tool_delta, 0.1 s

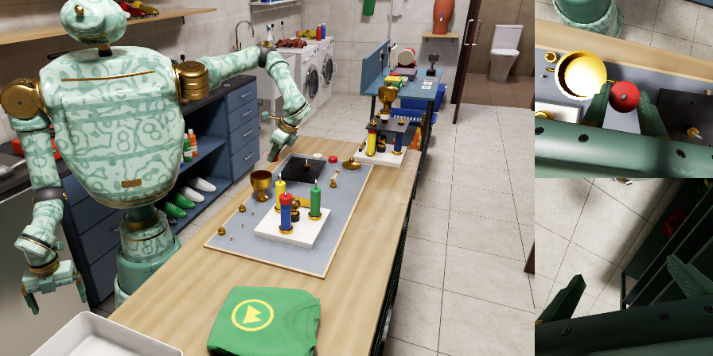R -595 774 770, 0 100 0, 95 0 32, 110. L 4 564 1244, -39 90 19, 43 0 90, 36. Base. Camera 1581, -1 46 89, 100 3 0

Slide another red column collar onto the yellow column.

R500500500 L487454464486500530489 B500500500
